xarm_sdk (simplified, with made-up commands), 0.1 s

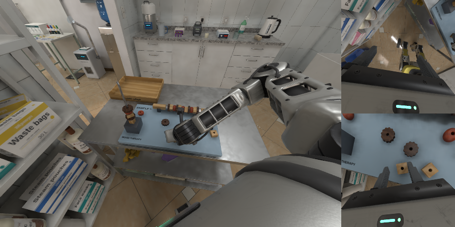R 375 -187 79, 52 -9 -85, -17 -99 0, 50. L 299 271 421, 0 0 -100, 0 -100 0, 110. Head -26 47. Camera 112 -35 545, 62 -30 -73, -44 -90 0
right.set_servo_cartesian([375.2, -187.1, 79.1, 179.7, -32.0, -9.5])
right.set_gripper_position(385)
left.set_servo_cartesian([298.8, 271.1, 421.3, 180.0, 0.0, 0.0])
left.set_gripper_position(850)
head.move(-26.1, 46.5)

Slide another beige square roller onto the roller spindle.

right.set_servo_cartesian([369.8, -196.6, 72.5, 179.9, -32.0, -10.3])
left.set_servo_cartesian([298.9, 271.3, 421.3, 180.0, 0.0, 0.0])
